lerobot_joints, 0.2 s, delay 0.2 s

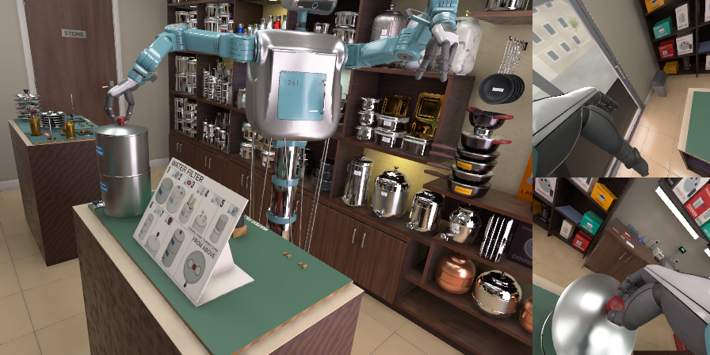R joints 81 131 -102 115 -131 56 -102, 130 -686 379, 1 0 -100, 24 -97 0, 25, tips 15 27 124, 24 67 125, 6 68 125. L joints 99 17 -70 45 -105 72 -158, 660 145 608, 1 -18 -98, -99 14 -3, 72, tips 15 13 123, 15 -106 124, 6 -44 75. Torso joints 604. Base. Camera 1462 -494 632, -91 25 -34, 24 97 7
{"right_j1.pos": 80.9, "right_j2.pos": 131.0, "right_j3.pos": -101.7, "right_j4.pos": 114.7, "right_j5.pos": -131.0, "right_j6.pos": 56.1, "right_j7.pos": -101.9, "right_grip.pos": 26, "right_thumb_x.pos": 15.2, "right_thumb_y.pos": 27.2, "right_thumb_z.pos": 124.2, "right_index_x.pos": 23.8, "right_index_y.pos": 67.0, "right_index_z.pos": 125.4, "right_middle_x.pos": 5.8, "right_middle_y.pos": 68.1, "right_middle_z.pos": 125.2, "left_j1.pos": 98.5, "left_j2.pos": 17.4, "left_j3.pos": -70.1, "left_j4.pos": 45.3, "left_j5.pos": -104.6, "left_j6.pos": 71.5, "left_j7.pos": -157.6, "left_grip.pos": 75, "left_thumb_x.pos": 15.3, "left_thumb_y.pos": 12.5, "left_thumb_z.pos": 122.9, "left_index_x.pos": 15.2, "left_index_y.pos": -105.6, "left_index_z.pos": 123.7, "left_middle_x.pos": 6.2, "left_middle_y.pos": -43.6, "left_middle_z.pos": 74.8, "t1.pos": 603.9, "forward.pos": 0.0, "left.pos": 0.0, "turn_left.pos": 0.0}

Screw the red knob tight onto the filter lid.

{"right_j1.pos": 88.5, "right_j2.pos": 114.4, "right_j3.pos": -103.7, "right_j4.pos": 104.9, "right_j5.pos": -124.5, "right_j6.pos": 94.4, "right_j7.pos": -56.8, "right_grip.pos": 10, "right_thumb_x.pos": 19.0, "right_thumb_y.pos": 61.3, "right_thumb_z.pos": 110.1, "right_index_x.pos": 21.0, "right_index_y.pos": 49.0, "right_index_z.pos": 119.3, "right_middle_x.pos": 5.7, "right_middle_y.pos": 51.1, "right_middle_z.pos": 118.2, "left_j1.pos": 98.4, "left_j2.pos": 17.3, "left_j3.pos": -70.1, "left_j4.pos": 45.3, "left_j5.pos": -104.7, "left_j6.pos": 71.4, "left_j7.pos": -157.6, "left_grip.pos": 75, "left_thumb_x.pos": 15.1, "left_thumb_y.pos": 12.6, "left_thumb_z.pos": 123.1, "left_index_x.pos": 15.1, "left_index_y.pos": -105.7, "left_index_z.pos": 123.8, "left_middle_x.pos": 6.2, "left_middle_y.pos": -43.6, "left_middle_z.pos": 74.6, "t1.pos": 605.2, "forward.pos": 0.1, "left.pos": 0.1, "turn_left.pos": 0.0}
